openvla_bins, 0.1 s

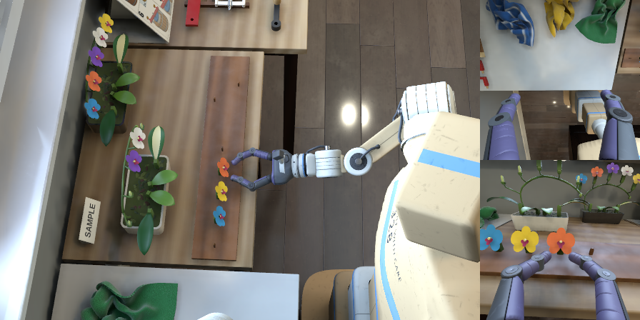R -8 25 1796, -97 7 25, 5 -90 43, 27, tips 0 -22 146, 0 22 146. L -62 420 1218, 5 43 90, 3 -90 43, 126, tips 0 75 146, 0 -74 147. Base. Camera 1664, -5 -43 -90

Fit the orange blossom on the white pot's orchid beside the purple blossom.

121 129 130 128 128 128 55 128 128 128 128 128 128 128 128 128 128 128 128 255 128 128 128 128 128 128 128 128 128
